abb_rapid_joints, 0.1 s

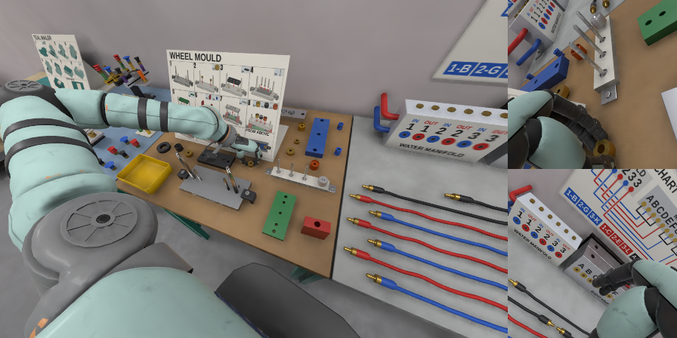R joints 104 105 -55 117 130 -102 73, 441 -332 1164, 0 0 -100, 100 0 0, 81, tips 13 -10 103, 18 89 104, 3 90 105. L joints 67 100 -76 126 104 -33 -3, 425 282 864, 0 0 -100, -64 77 0, 13, tips 13 -25 104, 20 -51 105, 6 -51 105. Torso joints 189. Base. Head 33 44. Camera 160 45 1299, 45 39 -80, 54 -84 -11
T_ROB_R: MoveAbsJ [104.0,105.0,-55.5,117.4,130.1,-101.7,73.3], vmax, fine, tool0;
T_ROB_R: g_MoveTo 80.6;
T_ROB_R: Set_thumb [12.7,-10.5,103.3];
T_ROB_R: Set_index [17.8,89.1,104.2];
T_ROB_R: Set_middle [3.4,89.7,105.2];
T_ROB_L: MoveAbsJ [67.3,99.8,-75.5,126.4,103.5,-33.4,-2.8], vmax, fine, tool0;
T_ROB_L: g_MoveTo 13.3;
T_ROB_L: Set_thumb [12.6,-25.0,104.2];
T_ROB_L: Set_index [20.0,-51.0,105.4];
T_ROB_L: Set_middle [5.7,-50.9,105.2];
Set_torso [189.3];
Set_base [0.0,0.0,0.0];
Set_head [33.1,44.1];

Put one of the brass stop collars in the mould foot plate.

T_ROB_R: Set_thumb [12.6,-10.3,103.3];
T_ROB_R: Set_index [17.8,89.0,104.3];
T_ROB_R: Set_middle [3.4,89.6,105.3];
T_ROB_L: MoveAbsJ [67.4,99.9,-75.5,126.4,103.7,-33.4,-2.8], vmax, fine, tool0;
T_ROB_L: g_MoveTo 0.0;
T_ROB_L: Set_thumb [13.8,-38.2,100.4];
T_ROB_L: Set_index [19.1,-46.3,103.6];
T_ROB_L: Set_middle [5.1,-45.3,102.6];
